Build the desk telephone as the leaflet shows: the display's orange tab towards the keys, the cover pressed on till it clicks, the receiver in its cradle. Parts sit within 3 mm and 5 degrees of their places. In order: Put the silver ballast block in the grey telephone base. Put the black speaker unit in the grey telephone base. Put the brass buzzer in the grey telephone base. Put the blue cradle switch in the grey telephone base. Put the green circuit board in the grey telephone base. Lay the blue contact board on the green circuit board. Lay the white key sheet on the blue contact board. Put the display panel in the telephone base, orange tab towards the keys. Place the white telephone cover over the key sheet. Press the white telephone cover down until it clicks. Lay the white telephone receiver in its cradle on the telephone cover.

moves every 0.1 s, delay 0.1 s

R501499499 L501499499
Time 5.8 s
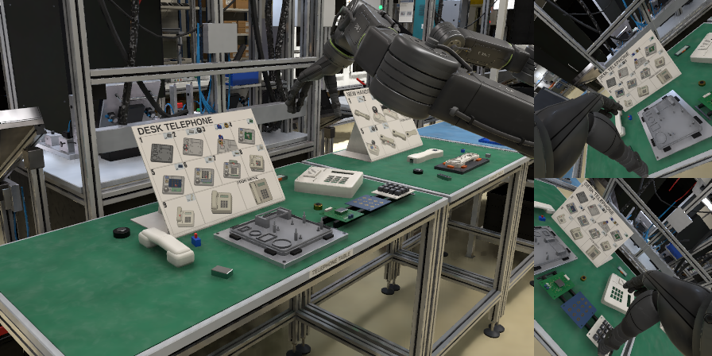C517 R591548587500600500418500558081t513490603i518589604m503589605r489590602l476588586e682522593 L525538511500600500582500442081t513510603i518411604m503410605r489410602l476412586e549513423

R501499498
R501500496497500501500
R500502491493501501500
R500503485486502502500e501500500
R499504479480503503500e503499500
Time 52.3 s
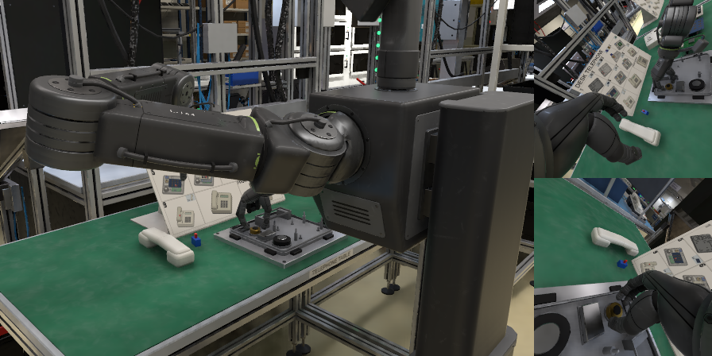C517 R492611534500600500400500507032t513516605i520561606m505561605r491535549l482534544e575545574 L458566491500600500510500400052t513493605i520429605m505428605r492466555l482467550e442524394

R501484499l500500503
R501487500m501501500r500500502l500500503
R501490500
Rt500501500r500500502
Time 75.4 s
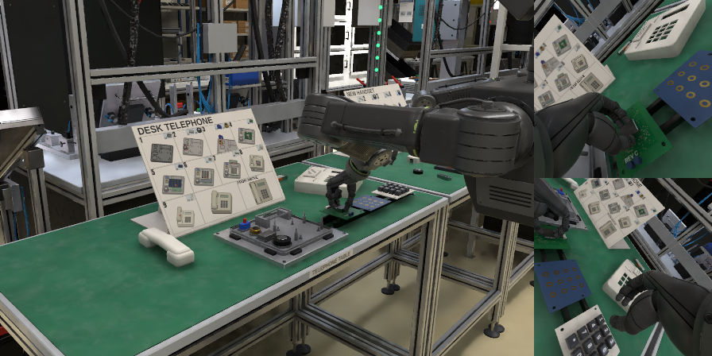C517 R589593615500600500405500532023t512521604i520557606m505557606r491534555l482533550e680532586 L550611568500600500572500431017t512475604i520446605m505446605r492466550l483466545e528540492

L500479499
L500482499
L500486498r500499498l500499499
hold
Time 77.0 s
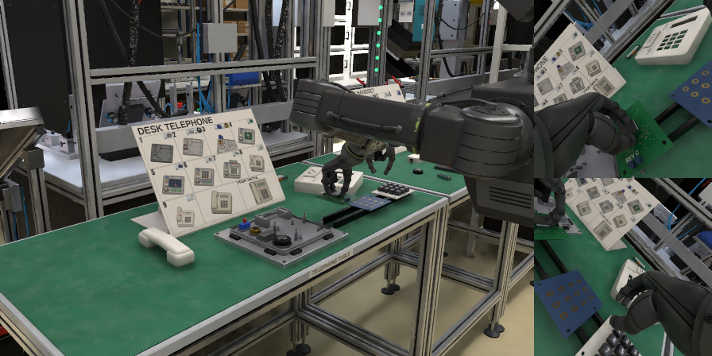C517 R581601603490599494414494551023t512521604i520557606m505557606r491534555l482533550e677536587 L543601562500600500572500431017t513476604i520446605m505446605r491465547l482465543e521532484

R472525454494521514500 L451500454500499499500
R479517465495516512500 L450503453500499499500
R486510477497511509500 L452505455
R493505487 L459510461500499499500
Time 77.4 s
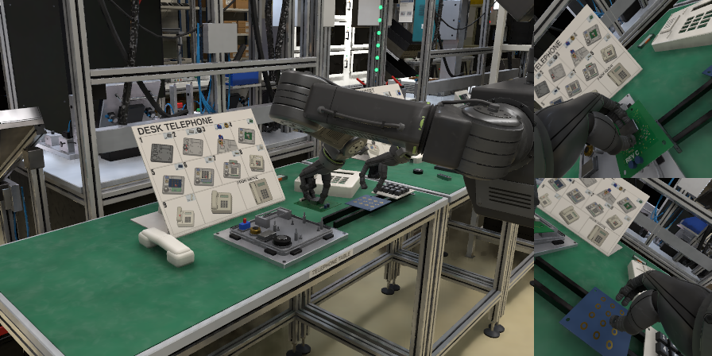C517 R573608592477597492426488566023t512521604i520557606m505557606r491534555l482533550e672541589 L529601549501600501573499431017t513476604i520446605m505446605r491465547l482465543e514529472

L468514469
L479518479
L487518487
L494515494t501483494r500499500
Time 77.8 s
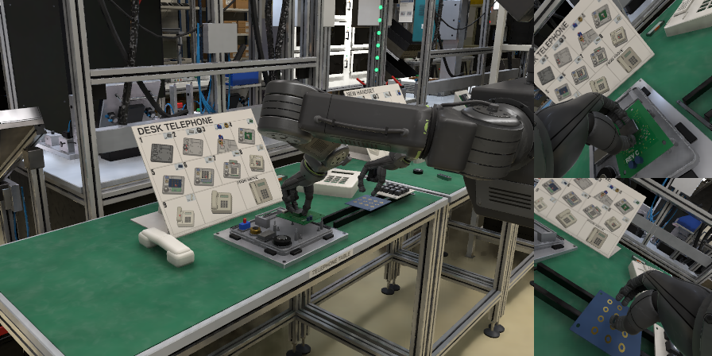C517 R572609590473596492429486569023t512521604i520557606m505557606r491534555l482533550e671544589 L518607540502600501573499432017t513476604i520446605m505446605r491465547l482465543e509532458

L498510497
L500505498
hold
hold
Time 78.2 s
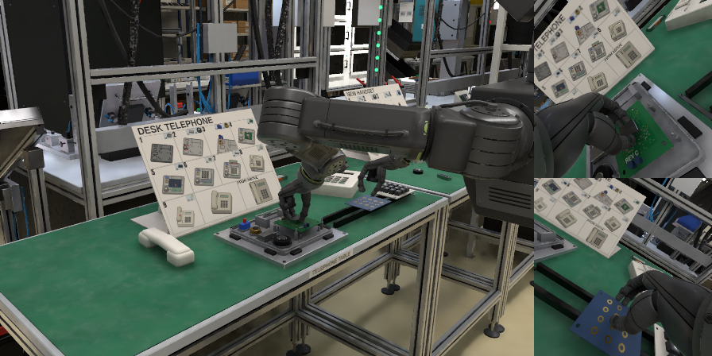C517 R572609590473596492429486569023t512521604i520557606m505557606r491534555l482533550e671544589 L518610539502600500573499432017t513475604i520446605m505446605r491464547l482465543e508534458

L500500499
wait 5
L501499499
L502499499
hold
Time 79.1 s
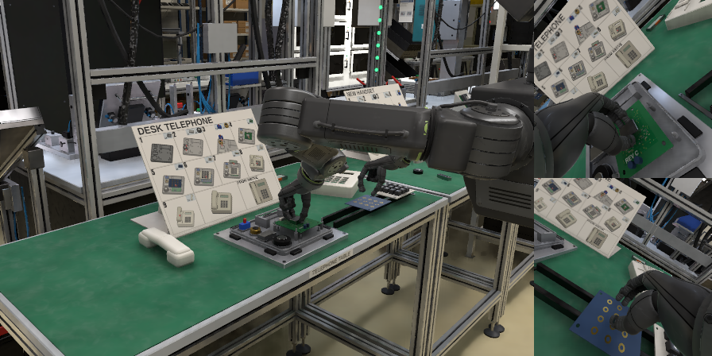C517 R572609590473596492429486569023t512521604i520557606m505557606r491534555l482533550e671544589 L518610539502600500573499432017t513475604i520446605m505446605r491464547l482465543e508534458

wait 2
L501500499
L501501499
L501503500
L502505500500501500500
